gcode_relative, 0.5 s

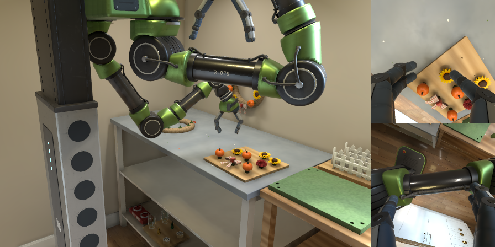R 173 -375 1350, -1 1 -100, 48 -88 -1, 126, tips 0 -75 146, 12 74 147, -12 74 147. L 601 39 912, 0 1 -100, 69 -72 0, 60, tips 0 40 146, 12 -38 147, -12 -38 147. Base. Camera -362 -985 1371, 55 78 -30, 82 -58 1

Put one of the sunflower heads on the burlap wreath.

T1 G91 G1 X0.0 Y-0.3 Z-0.1
T2 G91 G1 X-2.2 Y-45.5 Z-15.8 A-0.3 B-0.1 C-2.6 S60.8
